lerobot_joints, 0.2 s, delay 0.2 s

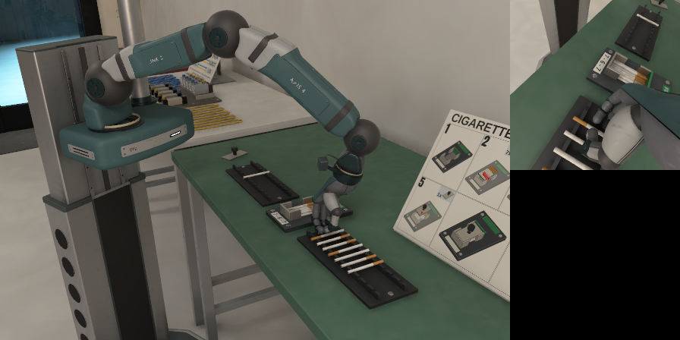R joints -19 65 67 67 -126, 583 144 24, 22 -44 -87, -81 40 -42, 4, tips 17 33 106, 18 61 108, 7 43 74. Torso joints 744. Base. Camera 1107 -672 590, -61 69 -38, 76 64 -6
{"j1.pos": -19.2, "j2.pos": 64.7, "j3.pos": 67.5, "j4.pos": 67.1, "j5.pos": -125.6, "grip.pos": 4, "thumb_x.pos": 17.4, "thumb_y.pos": 33.4, "thumb_z.pos": 106.0, "index_x.pos": 18.3, "index_y.pos": 61.2, "index_z.pos": 108.0, "middle_x.pos": 6.6, "middle_y.pos": 43.2, "middle_z.pos": 74.0, "t1.pos": 743.5, "forward.pos": 0.0, "left.pos": 0.0, "turn_left.pos": 0.0}

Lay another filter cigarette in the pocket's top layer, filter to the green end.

{"j1.pos": -19.2, "j2.pos": 66.0, "j3.pos": 66.6, "j4.pos": 66.5, "j5.pos": -125.6, "grip.pos": 4, "thumb_x.pos": 17.5, "thumb_y.pos": 34.1, "thumb_z.pos": 105.9, "index_x.pos": 17.4, "index_y.pos": 61.3, "index_z.pos": 107.9, "middle_x.pos": 6.6, "middle_y.pos": 43.3, "middle_z.pos": 73.4, "t1.pos": 743.5, "forward.pos": 0.1, "left.pos": 0.0, "turn_left.pos": 0.0}
